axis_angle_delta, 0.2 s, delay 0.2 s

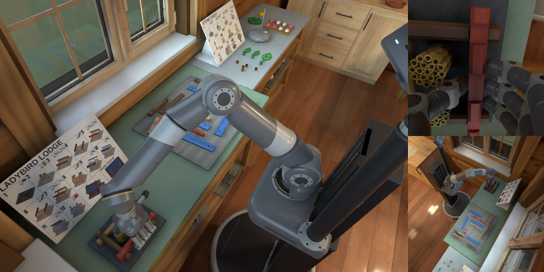R 462 412 68, -6 0 -100, -100 1 6, 19, tips 0 -22 175, 30 20 178, 0 20 178, -30 20 177. Base. Camera 104 614 1025, 31 -58 -75, -85 -52 4

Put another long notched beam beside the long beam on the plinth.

position: 0.0 -0.1 0.5; gripper: 2.0; thumb: 0.0 0.0 0.0; index: 0.0 0.0 0.0; middle: 0.0 0.0 0.0; ring: 0.0 0.0 0.0
base: 0.0 0.0 0.0
